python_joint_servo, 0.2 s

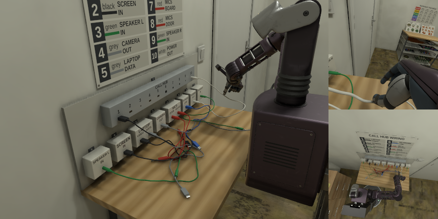R joints -1 128 -30 117 -121 58 -20, 371 -549 1005, 47 -17 -87, -29 -96 3, 15, tips 12 20 104, 13 58 105, 5 37 62, -8 34 56, -18 33 50. Torso joints 621. Base. Camera 2 582 1422, 51 -77 -40, -84 -53 -5
arm.servo_j([-0.015, 2.235, -0.524, 2.044, -2.114, 1.020, -0.349])
arm.gripper.move(0.015)
arm.move_thumb(0.012, 0.020, 0.104)
arm.move_index(0.013, 0.058, 0.105)
arm.move_middle(0.005, 0.037, 0.062)
arm.move_ring(-0.008, 0.034, 0.056)
arm.move_little(-0.018, 0.033, 0.050)
torso.move(0.621)
base.move(0.000, 0.000, 0.000)

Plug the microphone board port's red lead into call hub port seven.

arm.servo_j([-0.016, 2.238, -0.520, 2.048, -2.113, 1.024, -0.347])
arm.move_index(0.012, 0.059, 0.105)
arm.move_middle(0.006, 0.037, 0.062)
arm.move_little(-0.018, 0.033, 0.051)
base.move(0.010, 0.035, 0.000)
